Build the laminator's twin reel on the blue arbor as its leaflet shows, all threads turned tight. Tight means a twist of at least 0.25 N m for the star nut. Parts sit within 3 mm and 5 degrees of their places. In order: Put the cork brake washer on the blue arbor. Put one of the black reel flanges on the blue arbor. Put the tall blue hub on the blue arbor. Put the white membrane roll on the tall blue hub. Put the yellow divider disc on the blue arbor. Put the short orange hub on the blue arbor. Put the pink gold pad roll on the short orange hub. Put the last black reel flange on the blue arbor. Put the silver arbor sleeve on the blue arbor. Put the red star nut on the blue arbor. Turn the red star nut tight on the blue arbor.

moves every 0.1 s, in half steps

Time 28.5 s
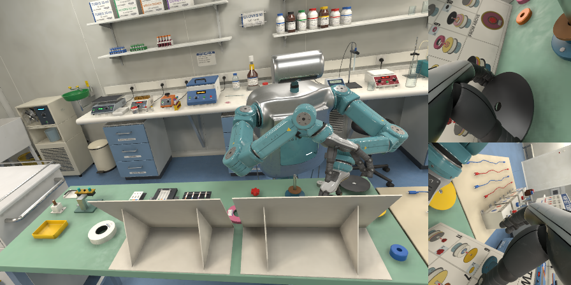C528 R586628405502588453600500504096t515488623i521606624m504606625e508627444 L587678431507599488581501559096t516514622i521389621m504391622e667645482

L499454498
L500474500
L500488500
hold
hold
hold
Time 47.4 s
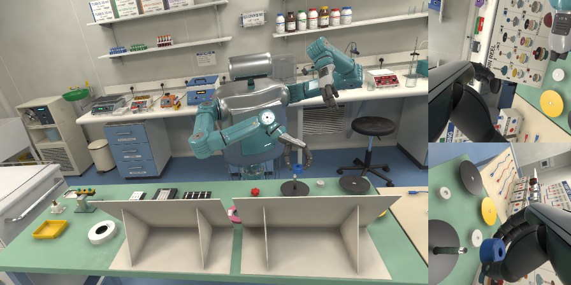C528 R564650458495588452598494480037t514520624i521572625m504573625e473624479 L603595471542588478547500588096t515526615i521380615m504380617e647590533

R482524537503482501500
R492514517503492501500
R498506505
hold
hold
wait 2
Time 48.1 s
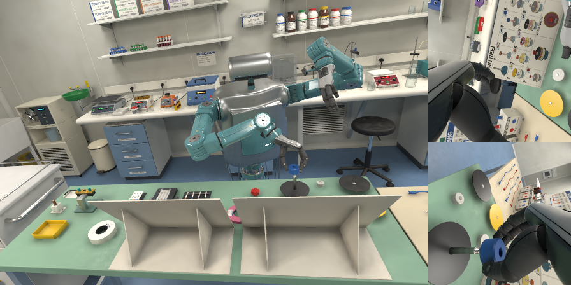C528 R562653461498588453599495485037t514520624i521571625m505573625e469626480 L603595471542588478547500588096t515526615i521380615m504380617e647590533

R502506499501500497500t501511499m500495499
R506514499
R504518498501500497500
R502520499
R500524500
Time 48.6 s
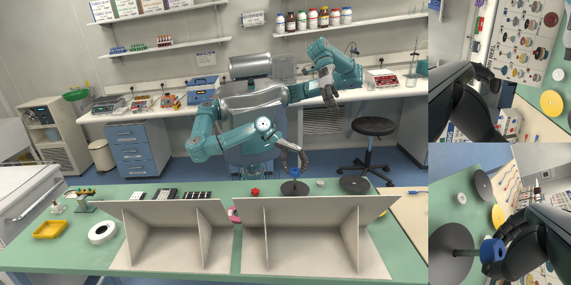C528 R563657461499588453599493485037t514520625i521571625m504573625e468628481 L603595471542588478547500588096t515526615i521380615m504380617e647590533

R501526502
R500532500
R500542500
R500552500t502511498
R500556500
